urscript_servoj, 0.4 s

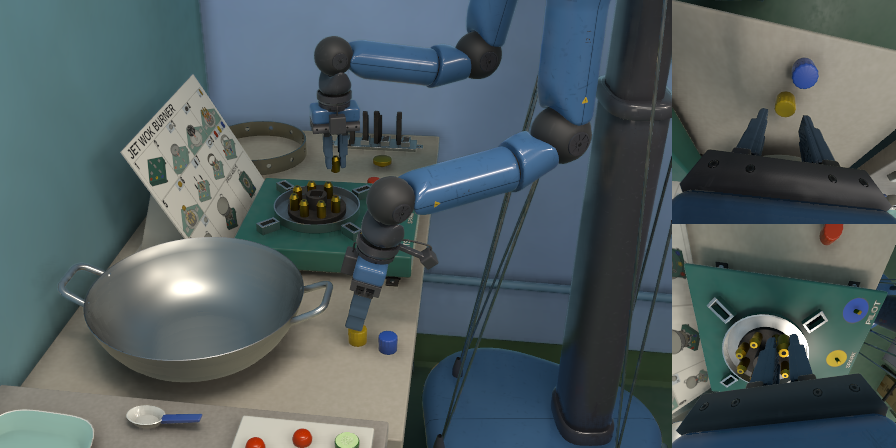R joints -21 6 98 0 -104 -78, 446 -74 149, 0 -1 -100, -99 -17 0, 18. L joints 26 -8 96 8 -77 -35, 405 337 59, 24 -4 -97, 15 99 0, 45. Torso joints 785. Base. Camera 409 1467 866, 2 -87 -49, -100 -1 -2
servoj([-0.3739, 0.1048, 1.7064, -0.0076, -1.8107, -1.3656]) # right
rq_move(207) # right
servoj([0.4465, -0.1422, 1.6758, 0.1402, -1.3354, -0.6130]) # left
rq_move(134) # left
set_torso([0.785])
set_base([0.000, 0.000, 0.0000])

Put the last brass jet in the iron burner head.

servoj([-0.4863, 0.1424, 1.5775, -0.0005, -1.7222, -1.3316]) # right
rq_move(255) # right
servoj([0.4458, -0.1431, 1.6772, 0.1403, -1.3355, -0.6124]) # left
set_base([0.000, 0.000, -0.0001])
